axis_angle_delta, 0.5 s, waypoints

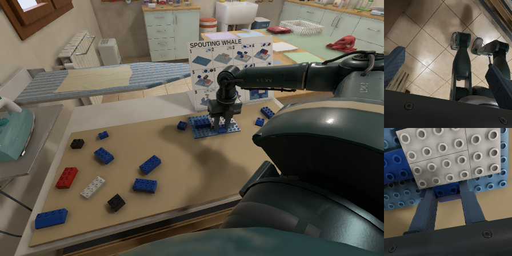R 359 -494 857, 1 0 -100, -53 -85 0, 30. L 299 283 1125, 0 0 -100, 0 -100 0, 110. Base. Head -45 43. Camera 87 -57 1311, 52 -52 -68, -71 -71 0

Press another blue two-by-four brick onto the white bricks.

right position: 0.0 0.0 0.0; gripper: 4.1
left position: 0.1 -0.1 0.0; rotation: 0.76 0.65 -0.02 0.1
base: 0.0 0.0 0.0
